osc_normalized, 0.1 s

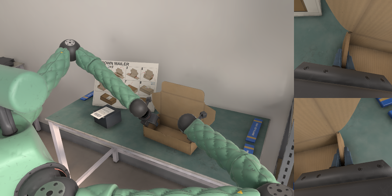R 799 -144 40, 63 17 -76, 22 -97 -3, 10. L 740 115 28, 62 14 -77, 22 -98 0, 9. Camera -15 -739 770, 57 69 -45, 76 -65 -4

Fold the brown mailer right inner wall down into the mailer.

[-0.002, 0.000, -0.028, 0.000, 0.000, 0.000, 0.90, 0.000, 0.002, 0.000, 0.000, 0.000, 0.000, 0.88]
